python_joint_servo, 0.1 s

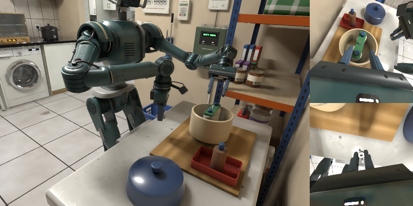R joints 70 50 -73 110 -102 95 33, 432 -210 954, 1 1 -100, 41 -91 0, 17. L joints 67 12 -46 67 -99 78 -42, 590 -29 1053, 10 -71 -70, -99 -13 -1, 48. Torso joints 431. Base. Camera 788 -804 1325, -50 76 -41, 82 57 6
right.servo_j([1.213, 0.867, -1.269, 1.919, -1.783, 1.661, 0.581])
right.gripper.move(0.017)
left.servo_j([1.162, 0.208, -0.804, 1.169, -1.723, 1.361, -0.728])
left.gripper.move(0.048)
torso.move(0.431)
base.move(0.000, 0.000, 0.000)

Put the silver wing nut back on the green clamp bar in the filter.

right.servo_j([1.310, 0.822, -1.224, 1.885, -1.695, 1.773, 0.612])
right.gripper.move(0.000)
left.servo_j([1.106, 0.360, -0.773, 1.420, -1.767, 1.357, -0.498])
